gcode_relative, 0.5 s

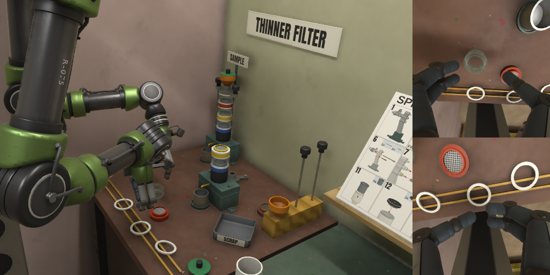R 241 -60 94, 0 0 -100, -9 -100 0, 14, tips 0 -16 130, 12 15 130, -12 15 131. L 368 70 100, 0 -1 -100, -1 -100 1, 64, tips 0 41 140, 12 -40 141, -12 -40 141. Base. Camera -112 -847 695, 52 74 -42, 83 -56 5

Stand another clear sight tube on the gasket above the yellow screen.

T1 G91 G1 X0.0 Y0.0 Z0.0 A0.0 B0.0 C0.0 S13.6
T2 G91 G1 X-5.4 Y4.1 Z-20.7 A0.4 B-0.1 C-1.7 S63.9
